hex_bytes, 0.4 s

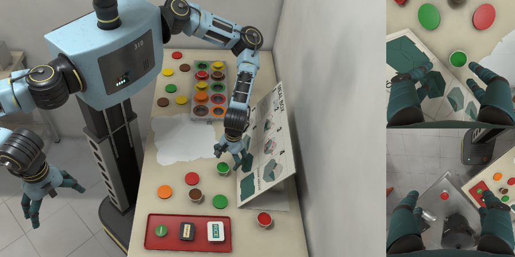R -347 761 400, 0 100 0, 69 0 73, 112, tips 19 -66 131, 19 66 131, -19 66 131, -19 -66 131. L 139 1020 713, 0 100 0, -72 0 69, 64, tips 19 40 131, 19 -40 131, -19 -40 131, -19 40 131. Base. Camera 1134, 0 76 64, 100 0 0

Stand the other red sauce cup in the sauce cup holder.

8017EB8077F98048000008008008008008008008008008008008008008118007FD8008008006D0800800800800800800800800800800800800AFC4726BD
